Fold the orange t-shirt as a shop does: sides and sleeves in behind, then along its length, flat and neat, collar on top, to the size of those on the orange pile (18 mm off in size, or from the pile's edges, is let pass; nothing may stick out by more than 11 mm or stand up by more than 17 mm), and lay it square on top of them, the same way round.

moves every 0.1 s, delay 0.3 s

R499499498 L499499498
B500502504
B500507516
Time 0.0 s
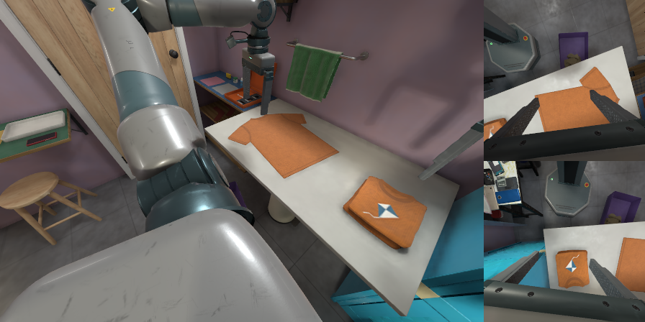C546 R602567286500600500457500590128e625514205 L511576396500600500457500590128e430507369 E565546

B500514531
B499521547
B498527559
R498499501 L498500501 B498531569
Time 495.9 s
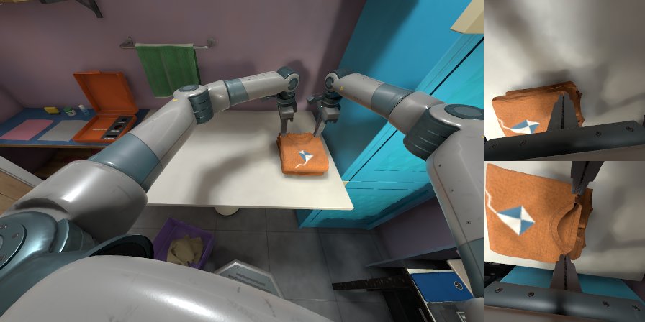C551 R589631398507600505500495600002e603554312 L549631399515599505501495600002e463565356 E518550

R499498505503500500500 L500498504503500500500
R499499504 L499499504
R499499502502500500500
L499499501501500500500
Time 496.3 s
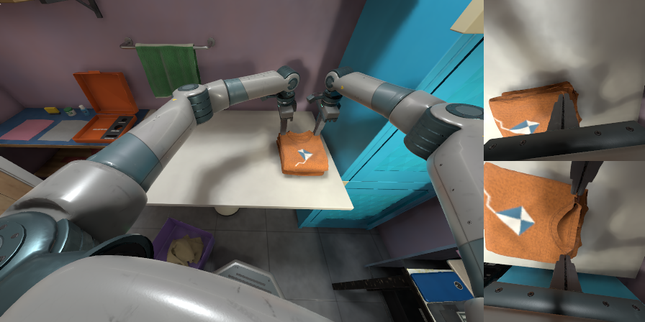C551 R589630401507599508501492600002e603554312 L549630401516598508501492600002e463565356 E518550

hold
hold
hold
hold
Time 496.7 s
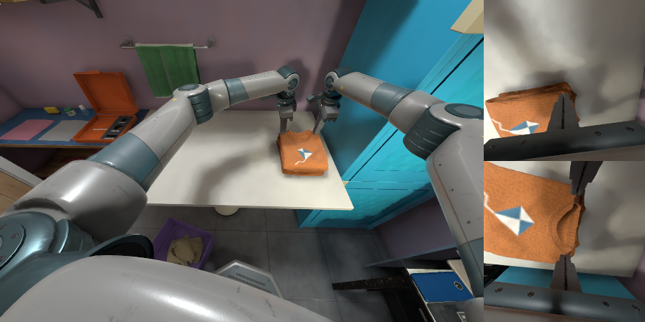C551 R589630402507599510500490599002e603554312 L549630403515598509501490600002e463565356 E518550

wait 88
R500499500 L500499500
R500499501 L499499501
R499500503501500500500 L499500503501500500500
R499501504 L499500504
R499502504502500500500 L499501505502499499500
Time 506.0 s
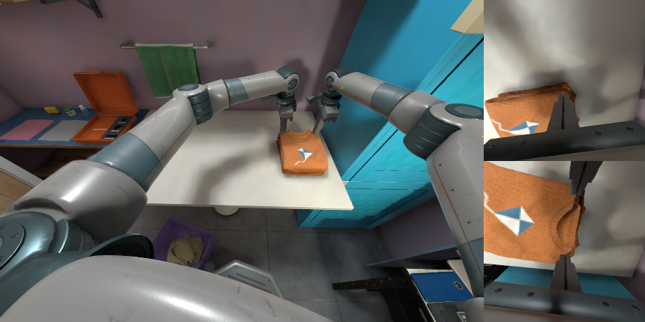C551 R589630402507599510500490599002e603554312 L549630403516598510501490600002e463565356 E518550

R499503504 L499502504
R499503504502500499500 L499503504
R499504503 L500503503502500500500
R500504503502500500500 L500504503
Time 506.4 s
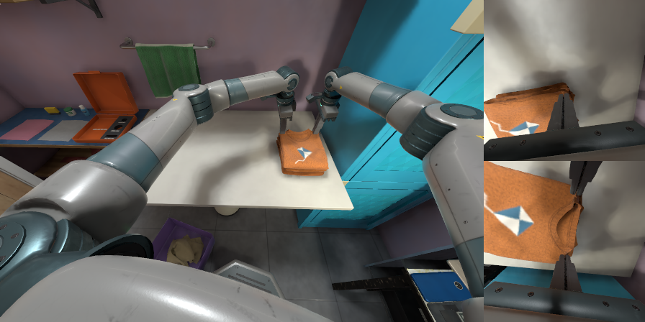C551 R589631404507599511500489599002e602555312 L549631404516598510501489599002e463565356 E518550

R500505502 L500505502
R500505502502500500500 L499505502
R500505501 L499505501501500500500
R499504500 L499504501
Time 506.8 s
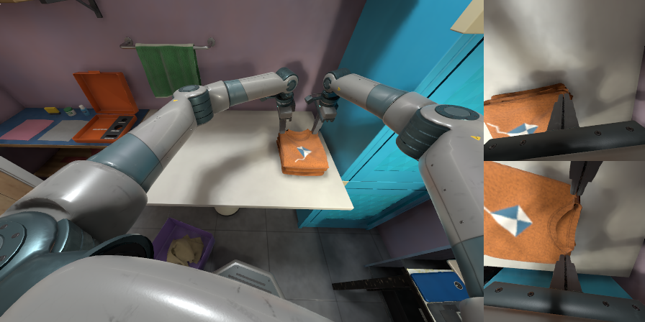C551 R589632405507599512500488599002e601556313 L549632406516598512500488599002e463566356 E518550

R499503499 L499504500
L500502500501500500500
hold
R500500499
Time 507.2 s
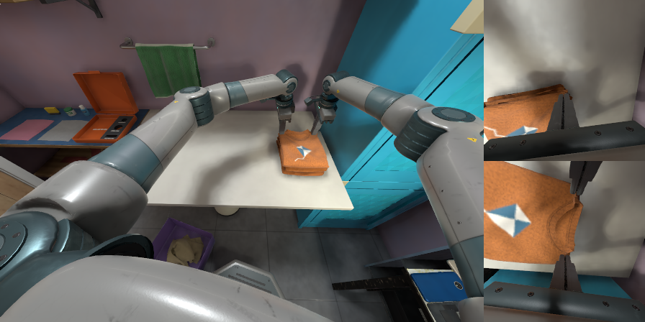C551 R589634406507599514500486599002e600557313 L549634406516598513500487599002e463566356 E518550

hold
L499499499
hold
hold
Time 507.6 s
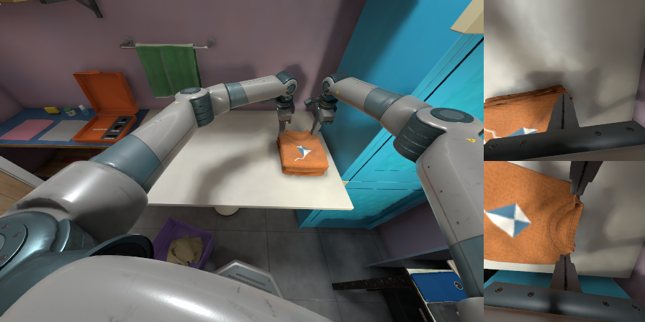C551 R589635406507599514500486599002e600557313 L549635407516598514500486599002e464567356 E518550

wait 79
R499498500500500500510 L500499501500500500510
R499498502500499500520 L500498503500500500520
R499497505501499500500 L500497505501500500500
R500497506502500500508 L499496506502500500508
R499496507503500500500 L499496507503500500500
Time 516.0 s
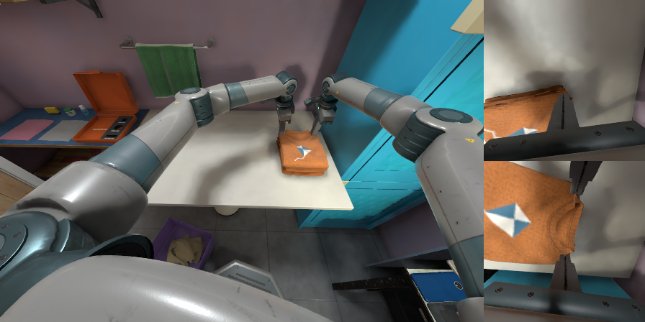C551 R589635406507599514500486599012e600557313 L549635407516598514500486599010e464567356 E518550

R499496507504500500500 L499496508503500500500
R499496507504500500500 L499496508503500500500
R500496507504500500500 L500497508504500500500
R500497508 L500498509
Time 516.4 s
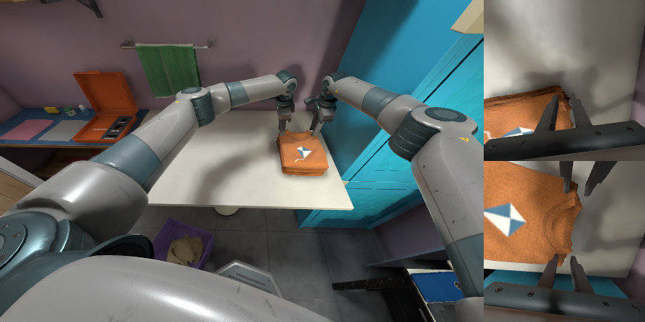C551 R589635408507599515500485599030e598557314 L549634409516598515500485599030e464566356 E518550

R499498509503500500500 L500498509504500500500
R499498509503500500500 L500498510
R500498509504500500500 L499498510503500500500
R500497507 L499497509503500500500
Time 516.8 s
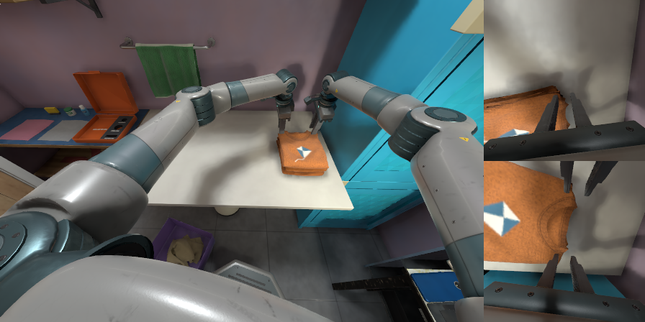C551 R589634411507598519500481598030e598557314 L549633412516597518500481598030e465566356 E518550

R500495506 L499495507
R499490503 L499490504
R499484500 L499485501
R500478496 L499478496
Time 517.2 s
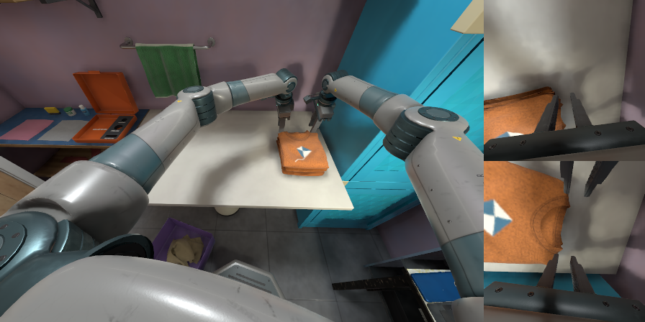C551 R589634415507597522500478598030e595558315 L549633415516596521500479598030e466566355 E518550

R500474492 L500474492
R500472488499500500500 L500472488499500500500e497485501
R499473484498500500500 L500473486498500500500
R500476483497500500500 L499476484497500500500
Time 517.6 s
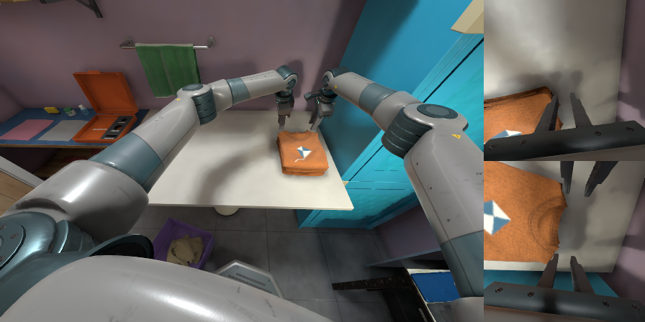C551 R589630416507597523500477597030e595556315 L549630416516596522500477597030e466564356 E518550

R499481483497500500500 L499480484497500500500
R499487487 L499487487497500500500
hold
hold
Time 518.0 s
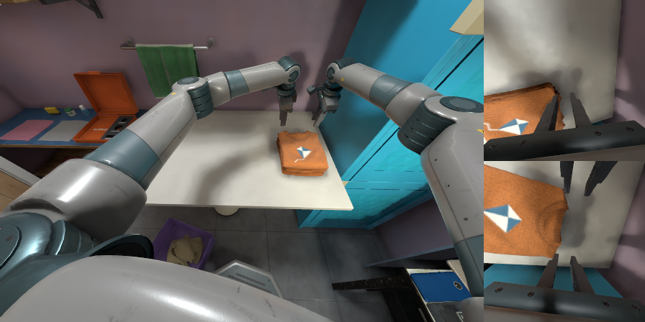C551 R589622412507597521500479598030e600551313 L549622413516596521500479598030e464560357 E518550

hold
R500499498
hold
R499498497 L499498498
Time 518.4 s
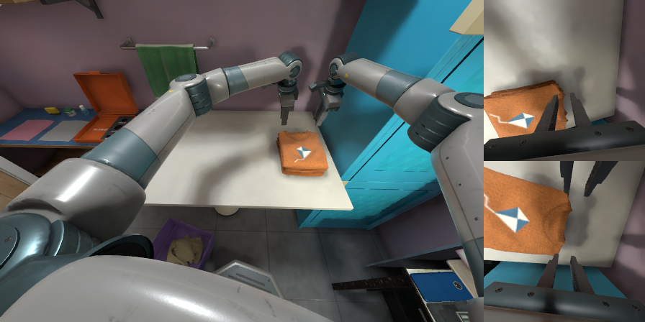C551 R589619409507598520500480598030e602549312 L549619410516597519500481598030e463558357 E518550

R498498494499500500500 L497497495
R497496492499500500504 L495496492499500500504
R497495489 L493496490
R496494487499500500500 L492495488
R495494484498500500500 L491495486499500500500
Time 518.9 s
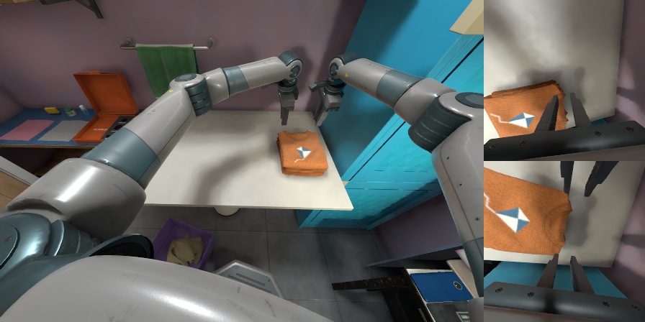C551 R589619409507598519500481598030e602549312 L549619410516597519500481598030e463558357 E518550

R494494483497500500506 L490494483498500500506
R494493481 L489494482
R494493480497500500503 L488494481497500500503
R494494479497500500500 L489495479
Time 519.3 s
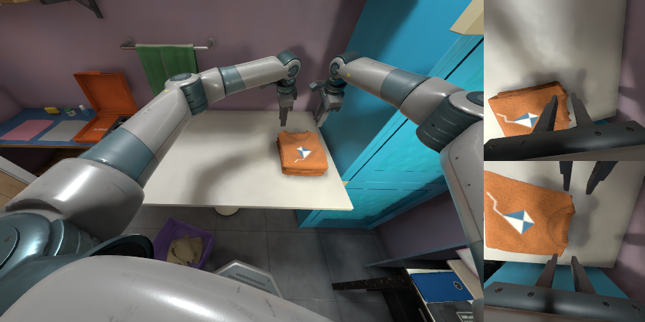C551 R588618406507598518500482598034e605548311 L547618407516597518500482598034e459558358 E518550

R494495478497500500504 L489495478497500500504
R494496477497500500500 L489496477497500500500e486500501
R494496477497500500503 L489496477497500500504e487500501
R494496476497500500500 L489496477497500500500e487498501
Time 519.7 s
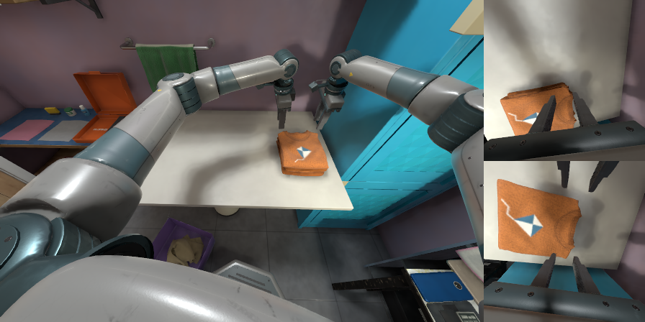C551 R586616401507599516500484599043e609546309 L544616402516597516500484599043e454558358 E518550

R494496477497500500504 L490496477497501500503
R494496478497500500500 L490497478497500500500
R495497479497500500500 L491498478497500500500
R496498480 L492498480497500500500
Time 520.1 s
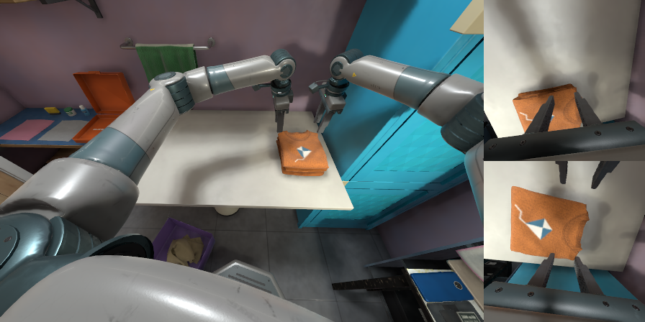C551 R584615393507599512500488599050e613544306 L540615394516598513500487599051e449558359 E518550

R497498481498500500505 L493498481497500500505
R496498483498500500500 L494498483
R497498485 L495499484498500500500
R498498487498500500500 L495499486
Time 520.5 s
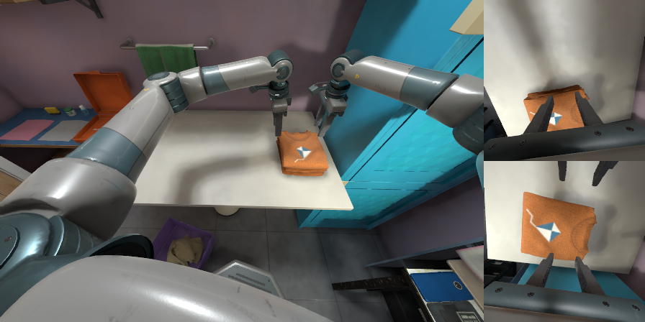C551 R583615387508599509500491600054e616543304 L538615388516598510500490599054e445558359 E518550

R498499489 L496499490
L498499493499500500500
hold
hold
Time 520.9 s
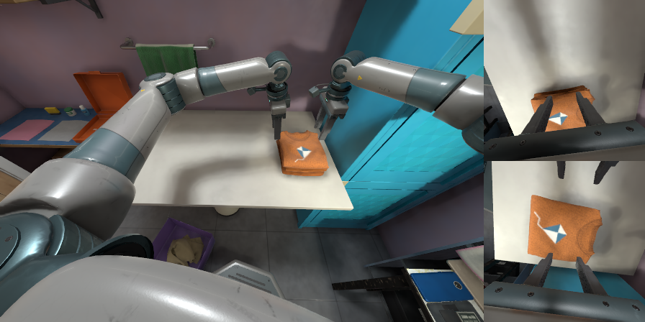C551 R582614382508599508500492600059e619543303 L536614383516598508500492600059e443558359 E518550

hold
hold
hold
hold
R500499500
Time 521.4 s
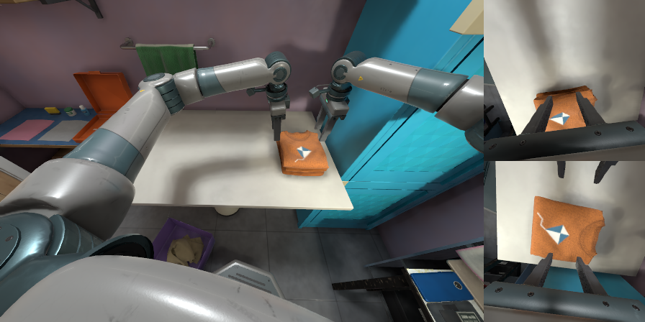C551 R582614381508599507500493600059e619543302 L535614382516598507500493600059e442559359 E518550

hold
hold
R499499499
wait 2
R498497496500500500503e499498500 L497497496500500500503
R497495493500500501504e500495500 L495495493500500500504
R496492489e502495499 L493492490
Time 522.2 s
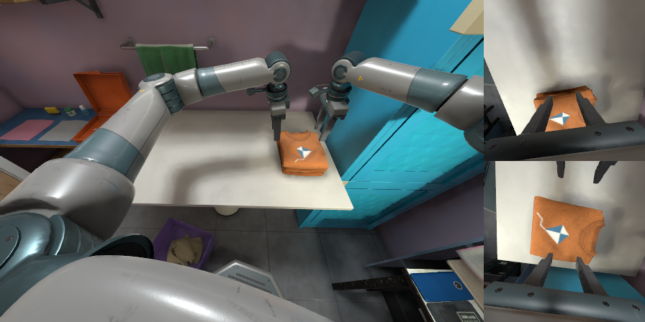C551 R582614381508599507500493600059e619543302 L535614382516598507500493600059e442559359 E518550

R495490487 L492490487500500501500
R494488485 L491489485
R494487483500501500505 L490488483499500501505
R493487481499501501500 L488488482499500501500
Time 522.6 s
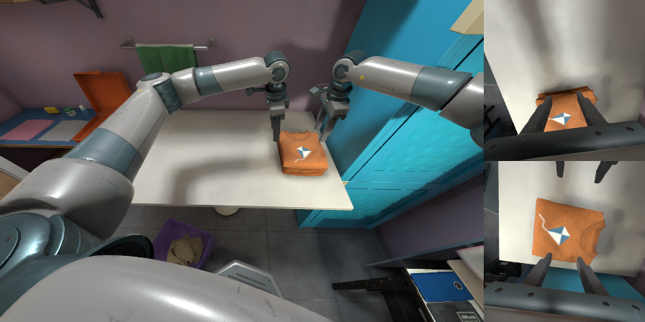C551 R581613379507600507500493600063e620541302 L534613380516598507500493600063e441558359 E518550

R491487479 L486487480
R490486477499500501500 L485486478499500502500
R490486476499500501505 L484486477499500502506
R490485475 L484485476
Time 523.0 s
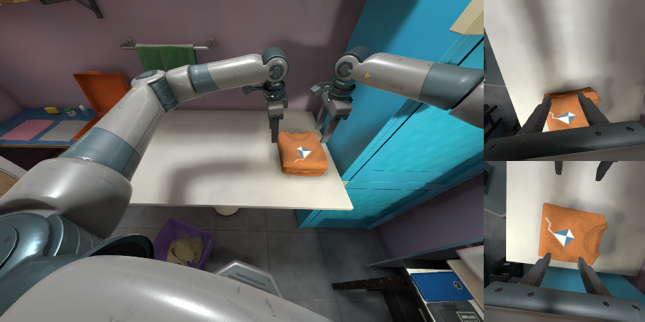C551 R579610374507600506501494600068e622539300 L531610375515599506500494600068e438557359 E518550

R490486474499500501504 L483486475499500502503
R489486473 L482487475
R489487472499500501503 L482487474499500502503
R488488472 L481488474e487491499
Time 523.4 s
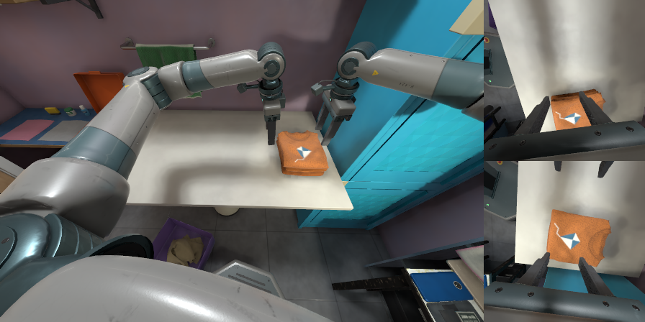C551 R576605367506600506501494600077e625537297 L526606368513599506500494600077e434555359 E518550

R488488472 L481488474499500502500
R489488472499500501500 L481489474
R489489473499500501505 L481489475499500502505
R490490474 L482490476499500502500
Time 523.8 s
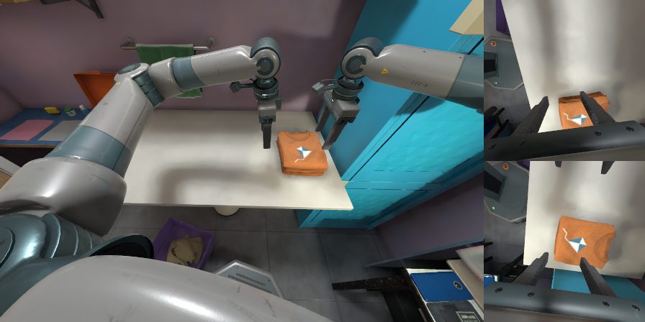C550 R572602359505600505501495600080e628534294 L521602361512599505500495600080e430553358 E518550

R490491475e503492495 L483490477
R491492476 L484492479499500502500
R491493477499500501504 L485493480499500502504
R492494479 L486494482
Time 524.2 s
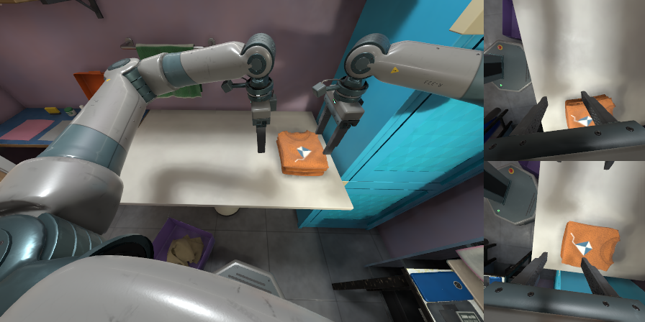C550 R569598351504600505501495600085e630532292 L515599353510599505500495600085e426550358 E518550

R493495482 L487495483499500502500
R494496484 L489495485
R494496486 L490496488
R496497490 L493497491
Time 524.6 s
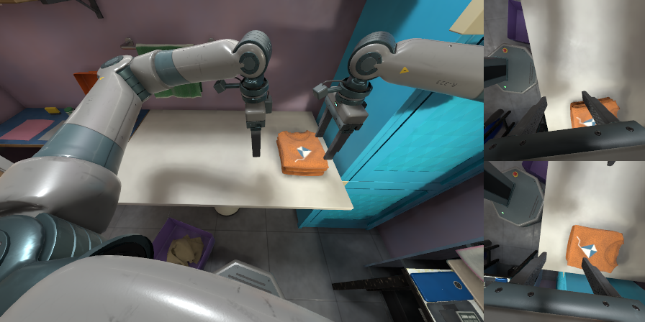C550 R567596344503600504501496600089e632530290 L510597347508600504500496600089e423548357 E518550

L496498495
hold
hold
hold
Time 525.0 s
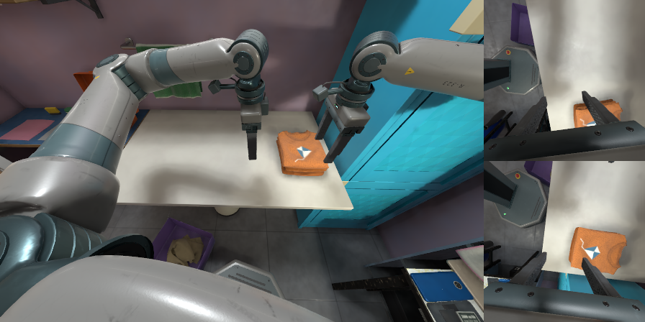C550 R565595340503600504501496600089e632529289 L507596344507600504500496600089e422547357 E518550

hold
hold
L501499498
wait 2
L500499499
hold
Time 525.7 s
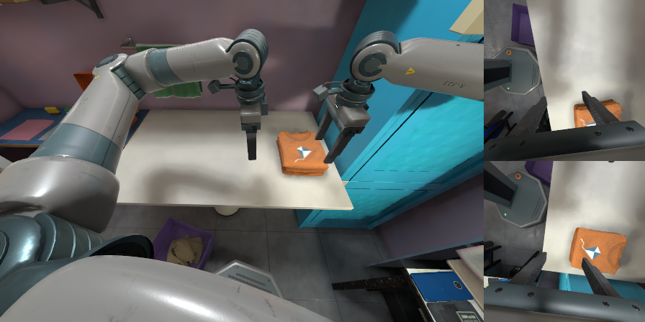C550 R565595340503600504501496600089e632529289 L507596344507600503500497600089e421547357 E518550

hold
hold
hold
hold
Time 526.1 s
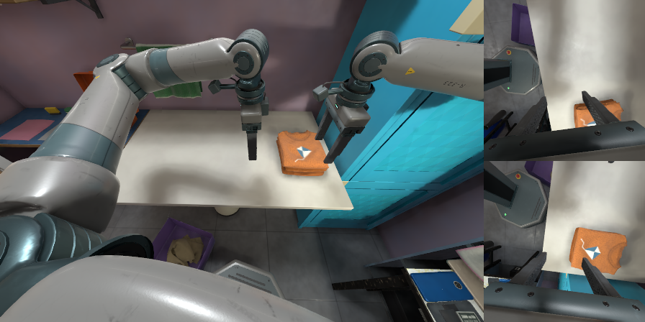C550 R565595340503600504501496600089e632529289 L508595343507600503500497600089e422547357 E518550

hold
hold
hold
hold
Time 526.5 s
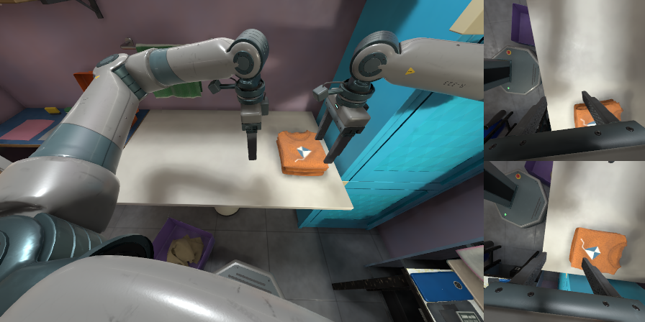C550 R565595340503600504501496600089e632529289 L508595344507600503500497600089e422547357 E518550

hold
hold
hold
hold
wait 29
done
